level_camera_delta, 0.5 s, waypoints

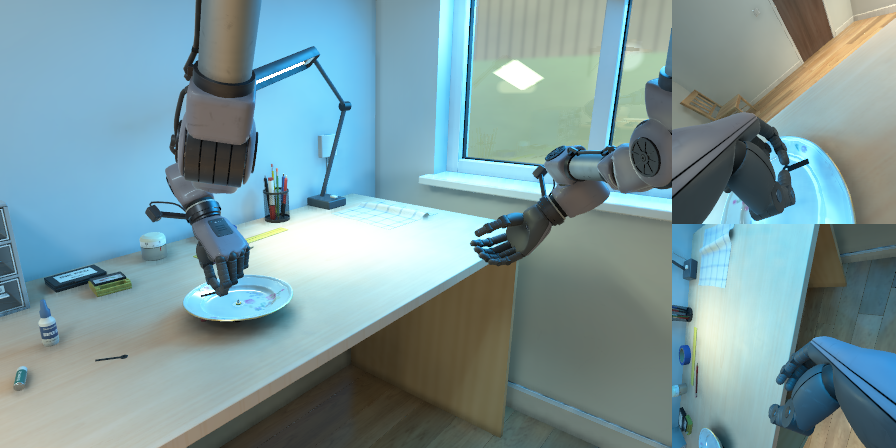R 298 332 978, -98 17 -13, 7 83 55, 27, tips 15 26 124, 22 68 126, 5 68 125, -13 68 122, -33 69 110. L -219 370 812, 0 100 0, -70 0 72, 0, tips 15 -34 108, 22 -55 110, 5 -44 65, -12 -42 58, -28 -39 52. Base. Camera 430, -1 29 96, 100 2 0

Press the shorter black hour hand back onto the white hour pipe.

R499499500500500500501t500501500i500500500m500500500r500501500l501500500 L530520536500500500499t501495498i500505497m500500500r500501501l500501501 B500501500
